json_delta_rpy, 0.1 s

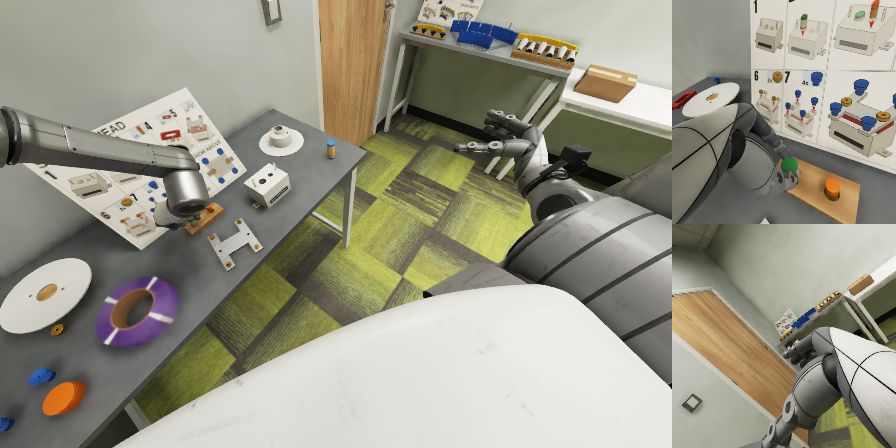R 378 -479 326, 94 30 -17, 31 -95 6, 104, tips 9 -10 133, 25 112 135, 7 113 135, -11 113 131. L 657 212 54, 34 -8 -94, -23 -97 0, 9, tips 15 -31 134, 17 -65 135, 7 -47 76, -11 -44 68. Base. Head -25 57. Camera 119 -31 613, 50 -23 -84, -42 -91 0

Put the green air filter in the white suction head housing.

{"left": {"position": {"x": -0.1, "y": 0.4, "z": 6.4}, "grip": 0.00, "ring": {"ring_x": 0.0, "ring_y": 0.0, "ring_z": -1.8}}}
